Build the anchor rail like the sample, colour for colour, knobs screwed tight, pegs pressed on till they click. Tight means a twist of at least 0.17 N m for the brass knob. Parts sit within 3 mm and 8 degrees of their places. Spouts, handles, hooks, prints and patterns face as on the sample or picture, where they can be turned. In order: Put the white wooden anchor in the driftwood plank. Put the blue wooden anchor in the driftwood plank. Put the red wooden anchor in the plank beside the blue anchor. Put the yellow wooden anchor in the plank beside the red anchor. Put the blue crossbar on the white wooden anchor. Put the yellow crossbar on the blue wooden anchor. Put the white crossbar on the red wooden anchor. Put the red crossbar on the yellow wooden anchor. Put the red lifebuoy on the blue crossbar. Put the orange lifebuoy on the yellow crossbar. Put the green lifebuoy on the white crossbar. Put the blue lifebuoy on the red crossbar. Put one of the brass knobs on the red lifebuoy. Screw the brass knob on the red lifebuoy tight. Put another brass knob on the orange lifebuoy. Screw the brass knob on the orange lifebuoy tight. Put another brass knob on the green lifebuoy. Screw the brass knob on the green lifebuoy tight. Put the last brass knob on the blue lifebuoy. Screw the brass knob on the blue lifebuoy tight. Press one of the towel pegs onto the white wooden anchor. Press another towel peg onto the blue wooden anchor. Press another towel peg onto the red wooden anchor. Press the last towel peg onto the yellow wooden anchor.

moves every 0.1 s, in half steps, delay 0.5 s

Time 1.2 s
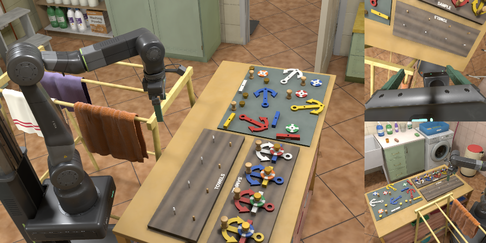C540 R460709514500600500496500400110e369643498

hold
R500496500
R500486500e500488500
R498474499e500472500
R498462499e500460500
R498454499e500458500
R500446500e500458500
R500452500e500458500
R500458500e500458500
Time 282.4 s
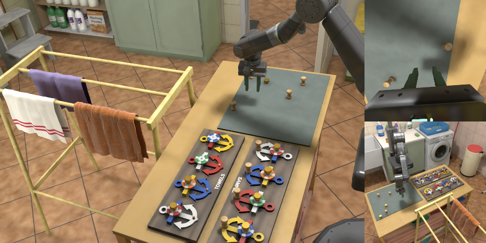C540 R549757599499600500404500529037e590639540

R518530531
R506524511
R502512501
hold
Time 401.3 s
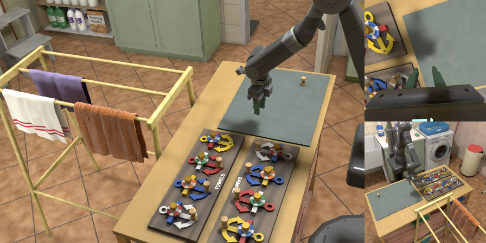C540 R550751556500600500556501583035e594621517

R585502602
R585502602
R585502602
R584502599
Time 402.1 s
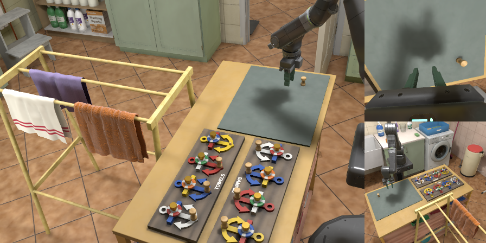C540 R587753599500600500556501583035e609624543

R508522507
R502512501
R501504498
hold
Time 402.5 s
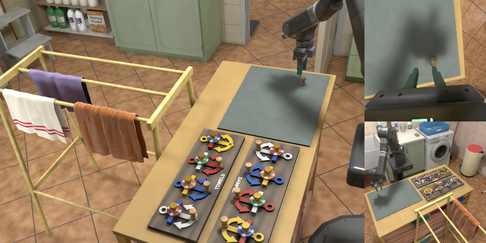C540 R604755619500600500556501583035e617630556

hold
R500498496
R500500496
R500508496
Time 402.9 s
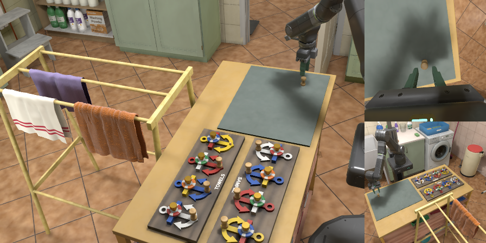C540 R608760623500600500556500583035e617633560

R500520496
R500534496
R501544496
R501544498
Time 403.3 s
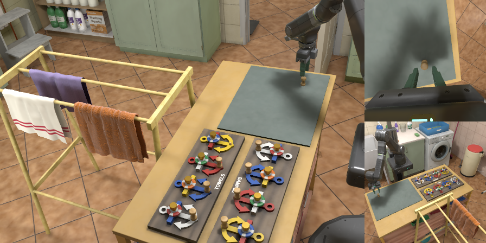C540 R608760623500600500556500583035e617634560

R501538498
R501528498
R501520496
R501510496
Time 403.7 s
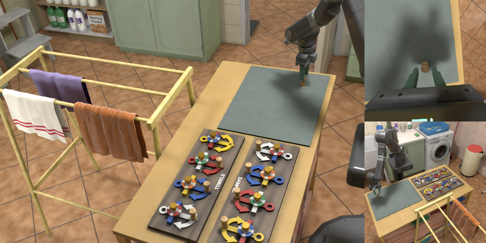C540 R607766623500600500556500583035e616636562

hold
hold
R501498498500500500476
hold
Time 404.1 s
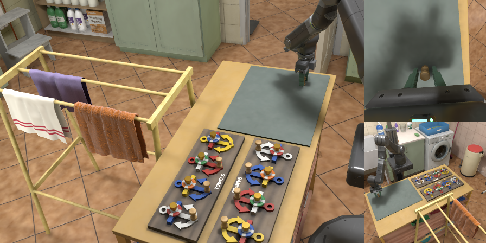C540 R607774623500600500556500583035e614641567

hold
hold
hold
hold
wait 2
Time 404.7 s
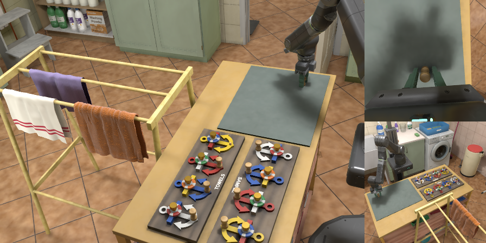C540 R607775622500600500556500583035e614642567

hold
hold
R500498496
hold
R500498496
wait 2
R501482498
R500464496
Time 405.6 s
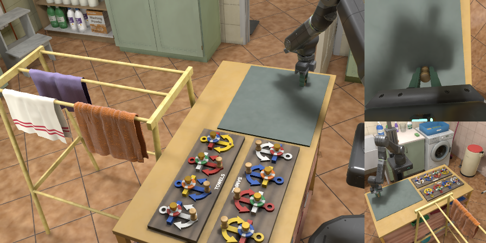C540 R607775622500600500556500583021e614642567

R489442483
R474430468
R449440444
R429460423
R417480410
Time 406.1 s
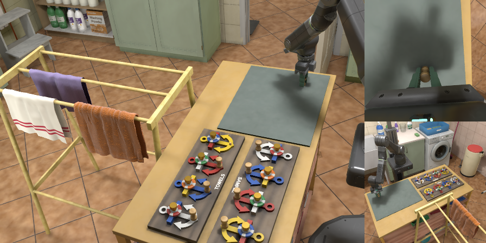C540 R607774622500600500556500583021e614641566

R412492406
R411498403
R411498403
R411498403
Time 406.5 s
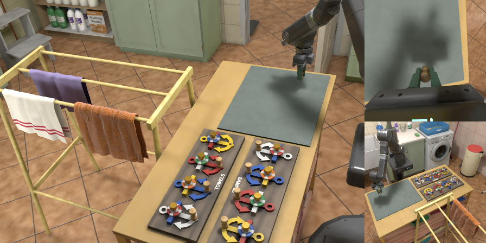C540 R601761616500600500557500582021e613632557

R411498403
R411498403
R413498404
R413498404
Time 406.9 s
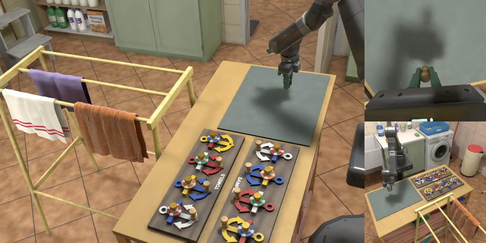C540 R582759596501600500556499583021e604627544

R410498405
R410500405
R410500405
R412500406
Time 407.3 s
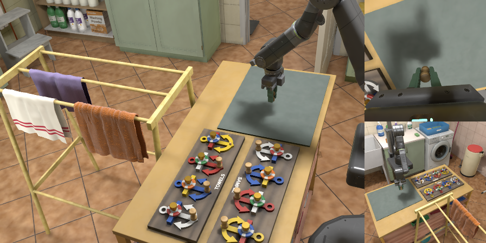C540 R562759576501600500556499583021e594626531

R414500406
R420506413
R431514424
R453524449
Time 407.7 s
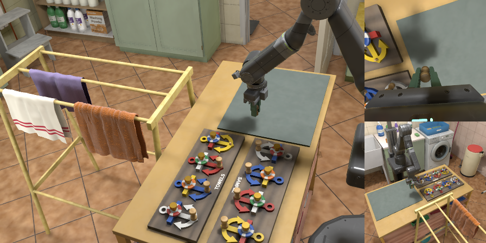C540 R542759556501600500556499583021e585627519

R477530476
R494524493
R500514500
R502506501
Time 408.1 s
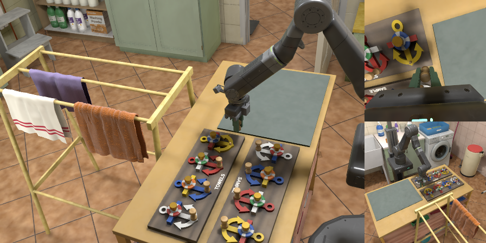C540 R523760536501600500556499583021e577631507

hold
hold
hold
hold
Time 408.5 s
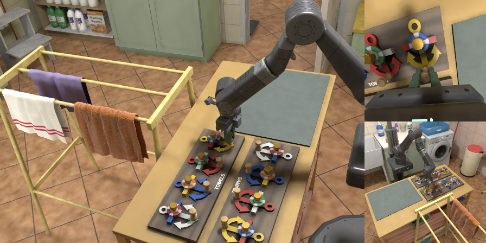C540 R516765529500600500556500583021e571636504

hold
R504498501
hold
hold
R502498501
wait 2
R502500501
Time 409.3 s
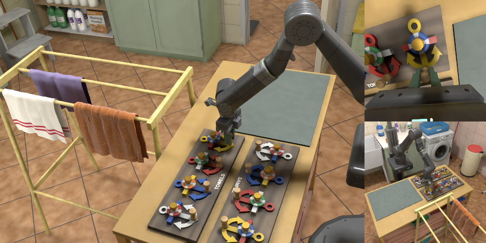C540 R516766529500600500556500583021e570636504

R502502501
R502506501
R502508501
R502510501
R502510501
R502512501
R500514500
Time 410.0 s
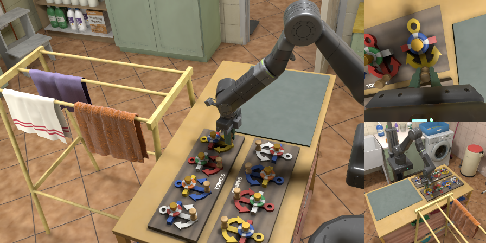C540 R516767529500600500556500583021e570636504

R501514498
R501518498
R501522498
R501522498
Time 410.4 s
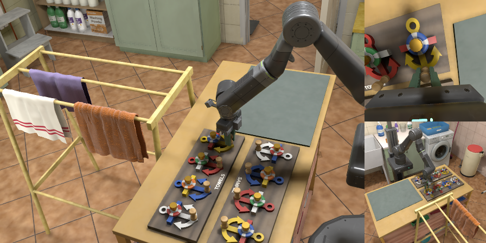C540 R517768530500600500556500583021e569638504

hold
hold
R501510498
R501504498
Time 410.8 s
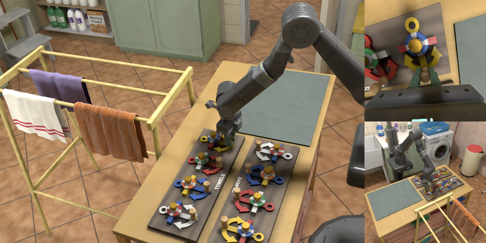C540 R517770530500600500556500583022e568639504

R501500498
R501496498
R501494498
hold
hold
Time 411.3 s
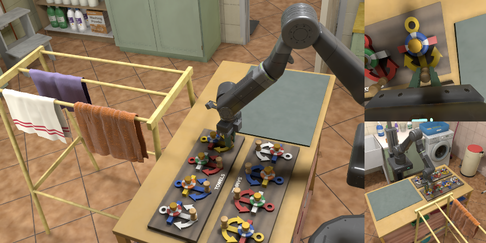C540 R517770530500600500556500583021e568639504

R501498498
R501500498499500502510
R501500498499500502509
hold
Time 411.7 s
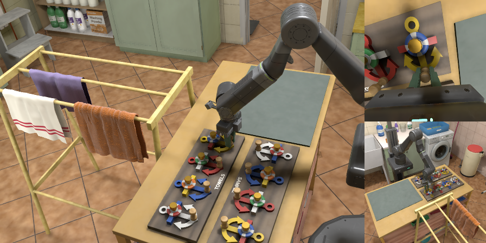C540 R517770530500600500556500583021e568639504

hold
R502496501
R502484501
R503468499
R503442499
R504422500500500500540
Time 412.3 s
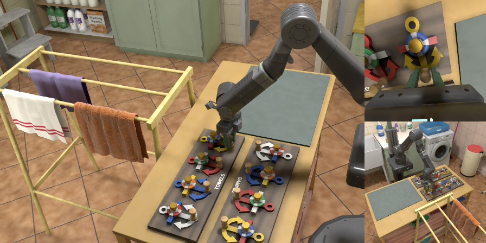C540 R516770529500600500556500583030e568639504

R514410497500500500540
R529412492500500500540
R550430487500500500540
R564452484501500498540
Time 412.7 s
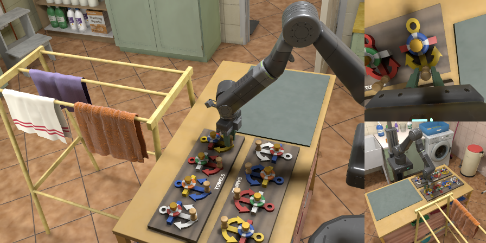C540 R516767529500600500556500583030e570637504

R555472485501500498530
R539486489
R519494495
hold
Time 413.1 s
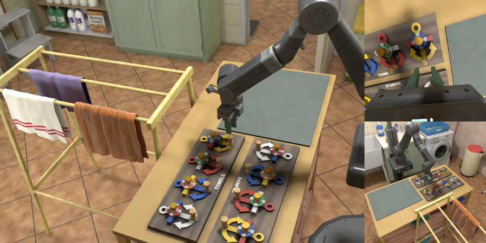C540 R519749529499600500556500583030e581626502

hold
hold
hold
hold
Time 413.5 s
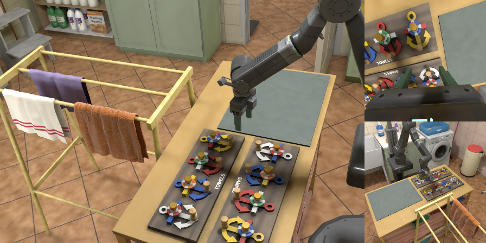C540 R530742526500600500556500583075e591619500

hold
hold
hold
hold
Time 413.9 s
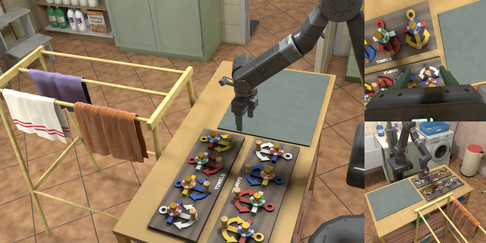C540 R531742525500600500556500583075e592619499

hold
hold
hold
hold
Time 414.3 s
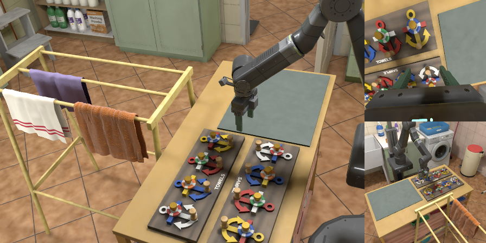C540 R531742525500600500556500583075e592619500

hold
hold
hold
hold
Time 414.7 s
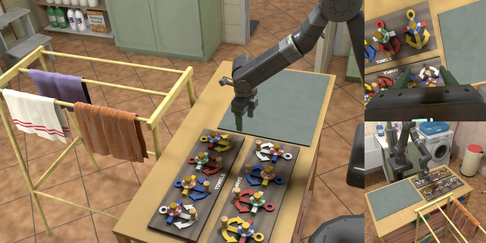C540 R531742525500600500556500583075e592619500

done
